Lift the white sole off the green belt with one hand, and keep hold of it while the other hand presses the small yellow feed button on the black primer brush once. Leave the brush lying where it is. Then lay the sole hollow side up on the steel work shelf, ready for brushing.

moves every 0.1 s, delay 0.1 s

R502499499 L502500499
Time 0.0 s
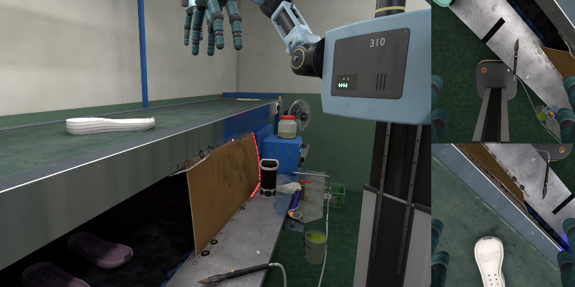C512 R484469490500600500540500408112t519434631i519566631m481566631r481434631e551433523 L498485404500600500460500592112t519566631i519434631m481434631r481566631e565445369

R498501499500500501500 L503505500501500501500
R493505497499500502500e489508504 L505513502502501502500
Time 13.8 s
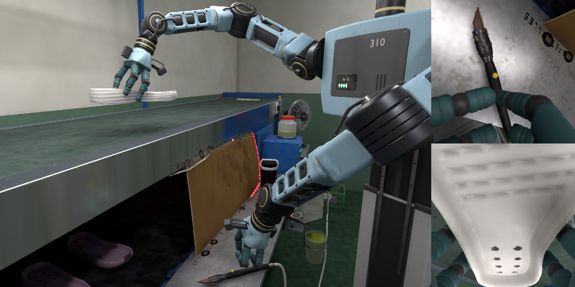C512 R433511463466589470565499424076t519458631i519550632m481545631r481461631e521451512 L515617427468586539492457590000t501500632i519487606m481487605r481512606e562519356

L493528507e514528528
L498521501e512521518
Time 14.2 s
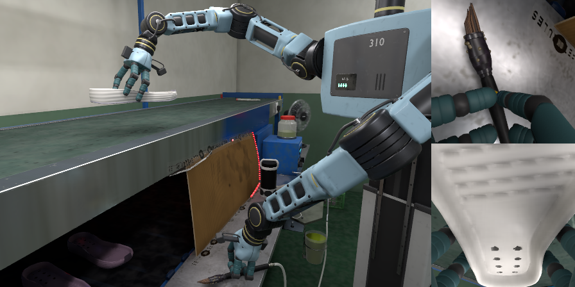C512 R433511463466589470565499424076t519458631i519550632m481545631r481461631e521451513 L511628430468586539492457590000t501500632i519487606m481487605r481512606e566528366

Lt500499500
hold
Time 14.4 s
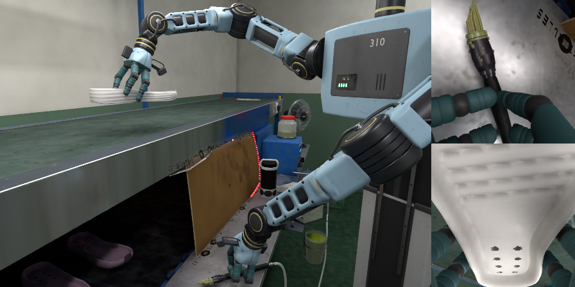C512 R433511463466589470565499424076t519458631i519550632m481545631r481461631e521451513 L511630430468586539492456590000t501500632i519487606m481487605r481512606e568530368

L502501499t500498500
L502496499t500499500
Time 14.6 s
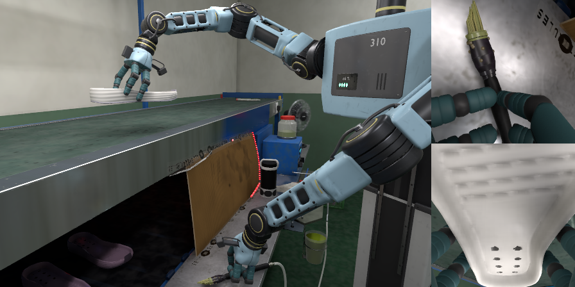C512 R433511463466589470565499424076t519458631i519550632m481545631r481461631e521451513 L511630430468586539493456590000t501500632i519487606m481487605r481512606e568530368

L503489499e499498488
L507476496t500499500
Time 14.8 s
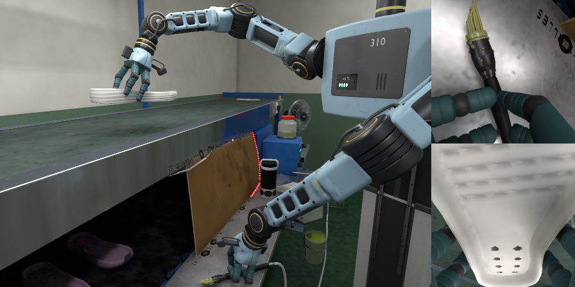C512 R433511463466589470565499424076t519458631i519550632m481545631r481461631e520451513 L511630430468586539492456590000t501500632i519487606m481487605r481512606e568530368

L512464492
R503497499 L516459488
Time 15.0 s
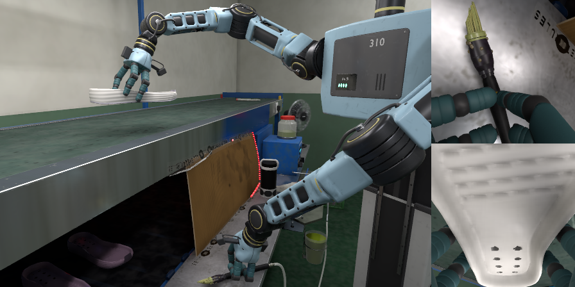C512 R433511463466589470565499424076t519458631i519550632m481545631r481461631e521451513 L511627430468586539492457590000t501499632i519487606m481487605r481512606e568529364

L518463486
L516473488t500501500
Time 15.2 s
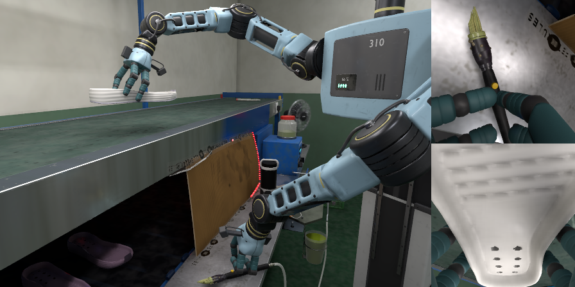C512 R433511463466589470565499424076t519458631i519550632m481545631r481461631e521451513 L513620428468586539492457590000t501499632i519487606m481487605r481512606e567527357

L512482492
L508490495
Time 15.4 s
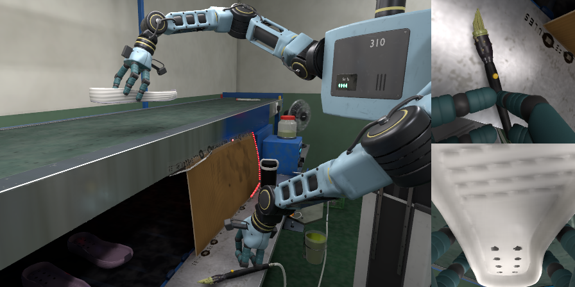C512 R433510463466589470565499424076t519458631i519550632m481545631r481461631e521451513 L516615426467586539492457590000t501499632i519487606m481487605r481512606e568525351

hold
hold
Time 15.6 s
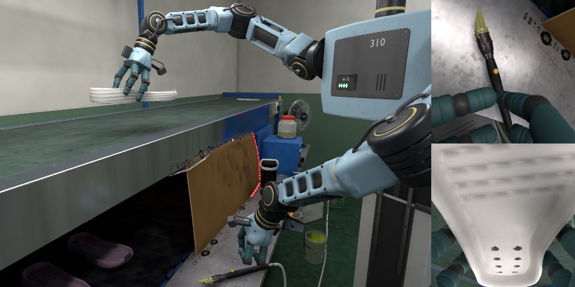C512 R433510463466589470565499424076t519458631i519550632m481545631r481461631e521451513 L517613425468586539492457590000t501500632i519487606m481487605r481512606e569524348

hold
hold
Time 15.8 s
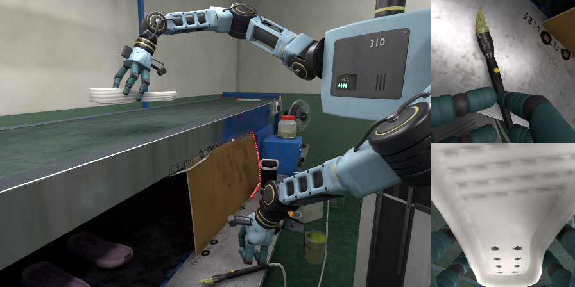C512 R433511463466589470565499424076t519458631i519550632m481545631r481461631e521451513 L518613424468586539492457590000t501500632i519487606m481487605r481512606e569524348

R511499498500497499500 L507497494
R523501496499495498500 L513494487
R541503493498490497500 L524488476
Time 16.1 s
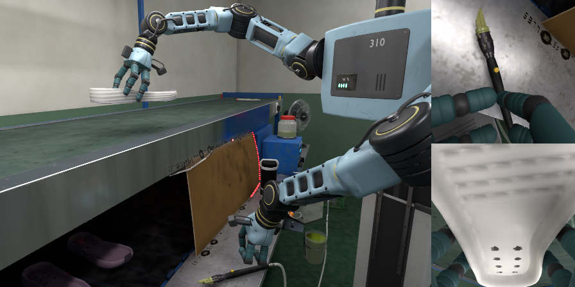C512 R433510463466589470565499424076t519458631i519550632m481545631r481461631e521451513 L518613424468586539492457590000t501500632i519487606m481487605r481512606e569524347

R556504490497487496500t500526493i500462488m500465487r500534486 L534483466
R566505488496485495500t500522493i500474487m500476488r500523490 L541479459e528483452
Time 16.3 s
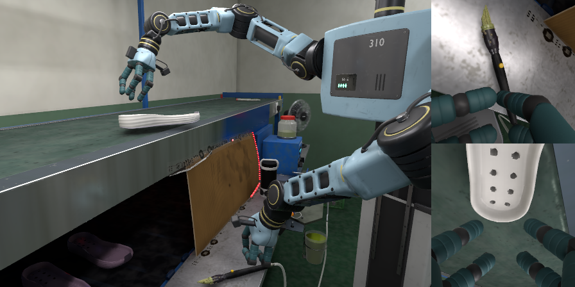C512 R438511462469589468568498427028t519477628i519521630m481516628r481490625e523451516 L521611421468586539492457590000t501500632i519487606m481487605r481512606e571523343

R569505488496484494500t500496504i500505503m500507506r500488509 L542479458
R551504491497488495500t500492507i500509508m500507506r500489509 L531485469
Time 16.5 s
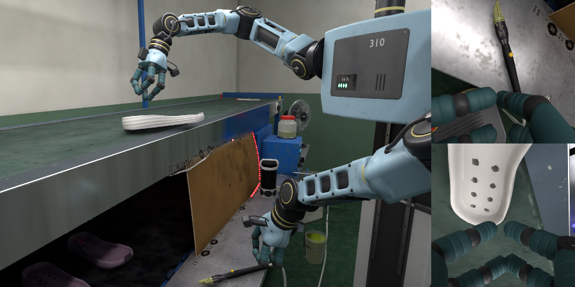C512 R449512460474589463574495433000t519491624i519505623m481508625r481498622e527451522 L527608414468586539492457590000t501500632i519487606m481487605r481512606e576521335

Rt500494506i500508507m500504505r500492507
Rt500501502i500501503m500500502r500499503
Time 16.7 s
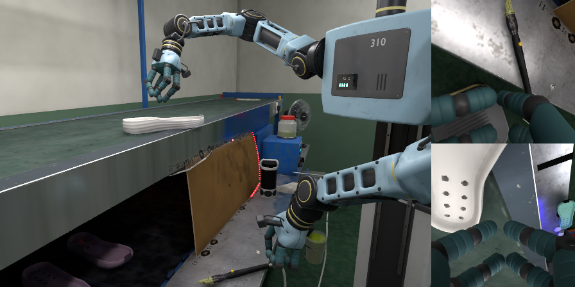C512 R459513458479589460579491440010t519484629i519511628m481512629r481491628e531453527 L533605408467586539492456590000t501500632i519487606m481487605r481512606e581518328

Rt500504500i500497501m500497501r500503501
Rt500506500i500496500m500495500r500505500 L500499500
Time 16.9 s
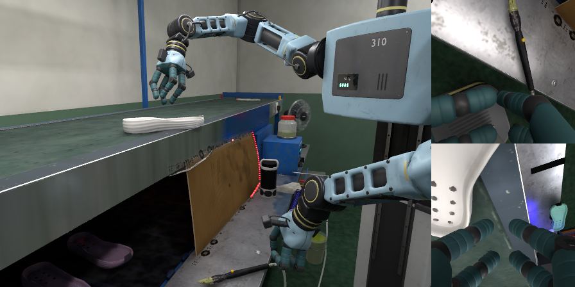C512 R461513458481589459580490441013t518484631i519513631m481514631r481489631e531454528 L535604407468586539492456590000t501500632i519487606m481487605r481512606e582517327

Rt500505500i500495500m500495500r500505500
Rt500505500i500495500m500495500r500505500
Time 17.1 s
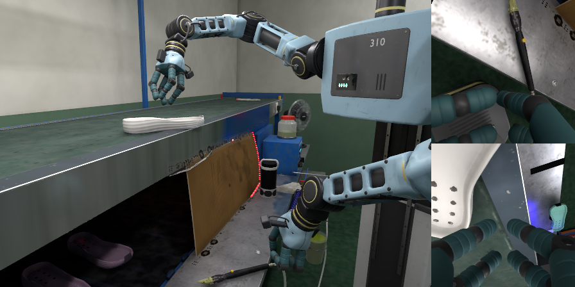C512 R461513458482589459580490441007t518487631i519511631m481511631r481491631e531454528 L534604407468586539492457590000t501500632i519487606m481487605r481512606e582517327

Rt500492500i500509500m500509500r500488500
R501499500t500479500i500523500m500522500r500475500
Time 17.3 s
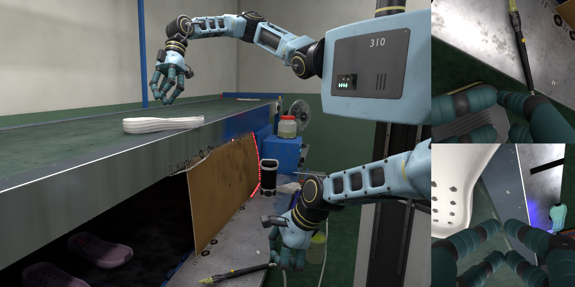C512 R461513458482589459580490441002t518490631i519508631m481509631r481494631e531454528 L534604407468586539492457590000t501500632i519487606m481487605r481512606e582517327

R501500501501501500500t500468500i500534500m500533500r500465500
R500500502501502500500t500464500i500538500m500538500r500462500
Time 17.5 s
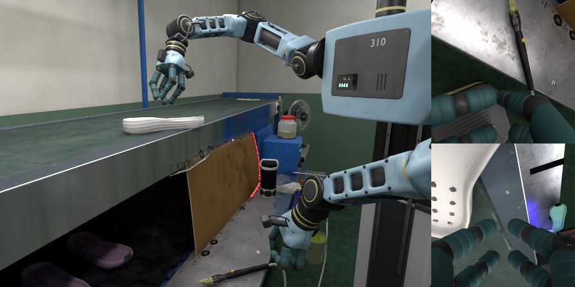C512 R461513458482589459580490441019t518481632i519517631m481517632r481484632e531454528 L534604407468586539492457590000t501500632i519487606m481487605r481512606e582517327

R500500504502503499500t500463499i500539499m500539499r500461499
R500499506503504499500
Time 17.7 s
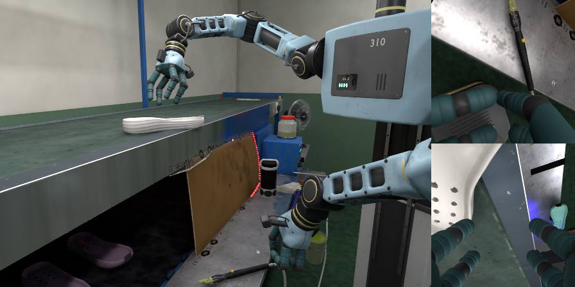C512 R461513458481589459580490441064t518459632i519539632m481539632r481462633e531453528 L534604407468586539492457590000t501500632i519487606m481487605r481512606e582517327

R499499507503505499500
R499500509504506499500
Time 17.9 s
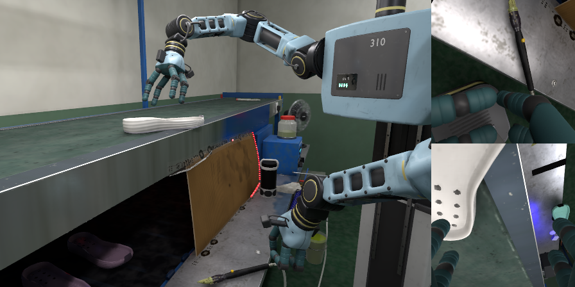C512 R461513459481590461579490439107t518437632i519560632m481560632r481440632e531453527 L534604407468586539492457590000t501500632i519487606m481487605r481512606e582517327

R498501510504507499500
R498501511505507498500
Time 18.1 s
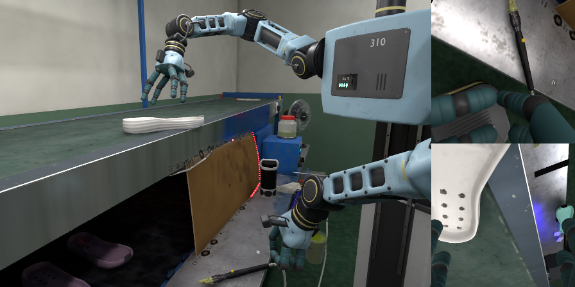C512 R460513461481591463576491436112t518434631i519565631m481565631r481435631e531452527 L534604407468586539492457590000t501500632i519487606m481487605r481512606e582517327

R497500510505507498500
R497500510505507498500
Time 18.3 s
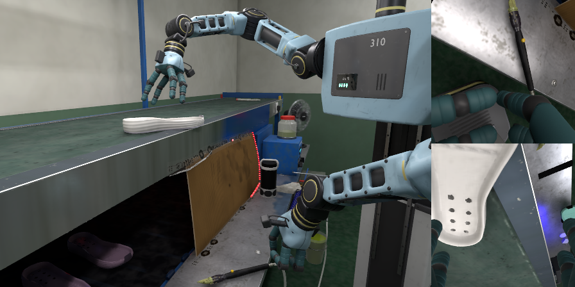C512 R460514463480592466574491433112t518433631i519566631m481566631r481434631e532451526 L534604407468586539492457590000t501500632i519487606m481487605r481512606e582517327

R497501510505507498500
R498501511505507498500
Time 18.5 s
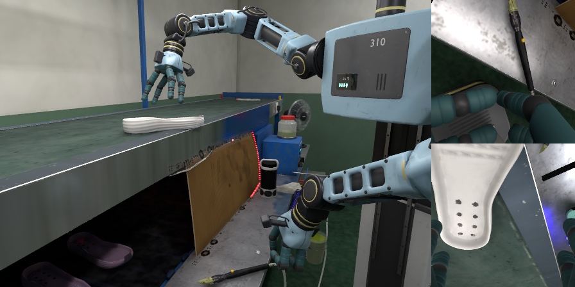C512 R459514464480593470571492430112t518433631i519566631m481566631r481434631e531450525 L534604407468586539492457590000t501500632i519487606m481487605r481512606e582517327

R498501511505507499500
R498500511505508499500
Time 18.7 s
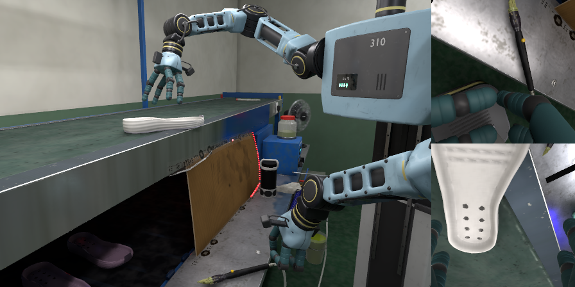C512 R458514466480594473568494427112t518433631i519566631m481566631r481434631e531449524 L534604407468586539492457590000t501500632i519487606m481487605r481512606e582517327

R498500511504508499500
R498500510504507498500
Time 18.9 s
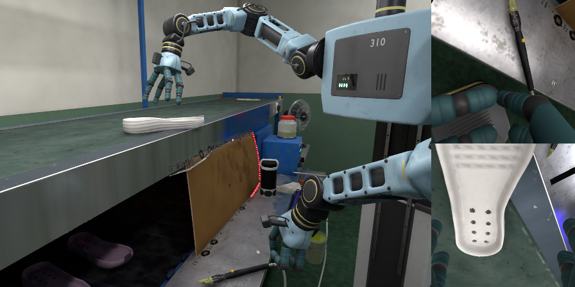C512 R457515468480595477565495424112t518433631i519566631m481566631r481434631e531448524 L534604407468586539492457590000t501500632i519487606m481487605r481512606e582517327

R498501509504506498500
R498501509504506498500
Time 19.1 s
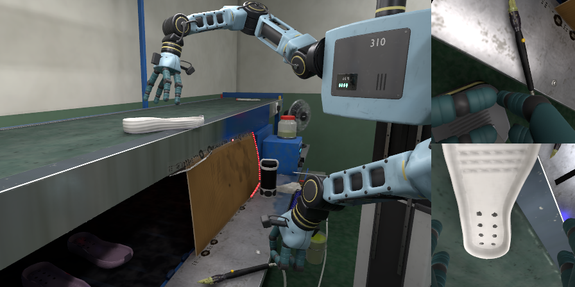C512 R457515470479596479561496421112t518433631i519566631m481566631r481434631e531447523 L534604407468586539492457590000t501500632i519487606m481487605r481512606e582517327

R498500508504506499500
R499500507503505499500
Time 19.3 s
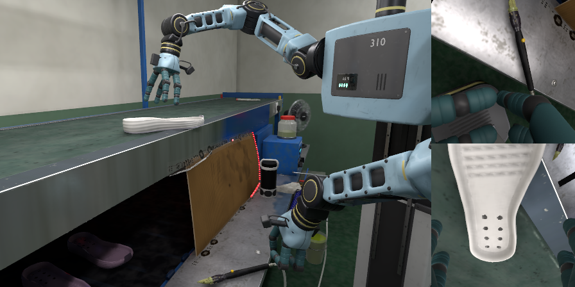C512 R456515472480596482558497419112t518433631i519566631m481566631r481434631e531446522 L534604407468586539492457590000t501500632i519487606m481487605r481512606e582517327

R499500505503504499500
R500500504502503499500
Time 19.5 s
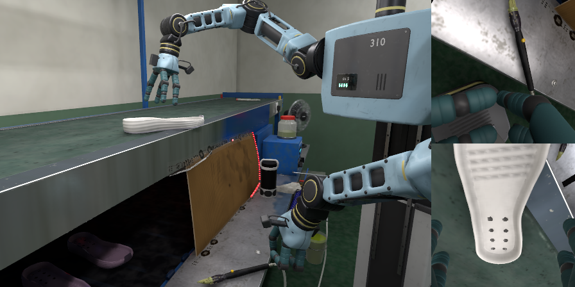C512 R456515473480597485556498417112t518433631i519566631m481566631r481434631e531446521 L534604407468586539492457590000t501500632i519487606m481487605r481512606e582517327

R500499503502502500500
R501499502501502500500
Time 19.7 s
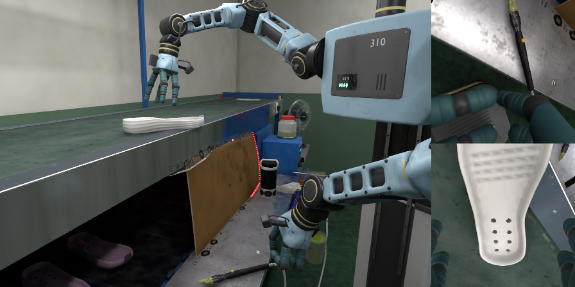C512 R455515474481597487554499416112t518433631i519566631m481566631r481434631e531445520 L534604407468586539492457590000t501500632i519487606m481487605r481512606e582517327

R501499501501501500500
hold
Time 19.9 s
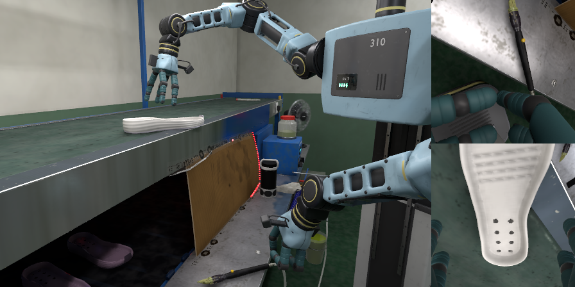C512 R455515475481597488553500415112t518433631i519566631m481566631r481434631e531445520 L534604407468586539492457590000t501500632i519487606m481487605r481512606e582517327

hold
hold
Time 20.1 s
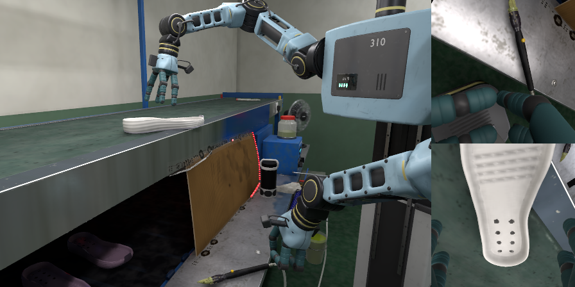C512 R455515475481597488553500415112t518433631i519566631m481566631r481434631e530445520 L534604407468586539492457590000t501500632i519487606m481487605r481512606e582517327

hold
R501505499
R499513499
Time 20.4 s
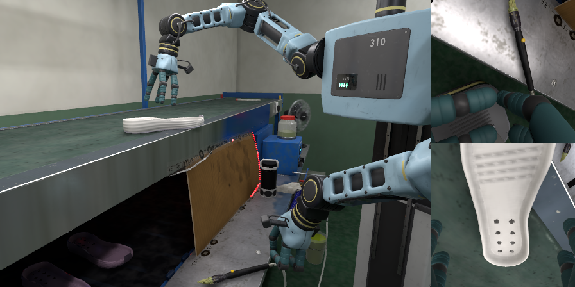C512 R455516475481597488553500415112t518433631i519566631m481566631r481434631e530445519 L534604407468586539492457590000t501500632i519487606m481487605r481512606e582517327

R498522498
R497528498
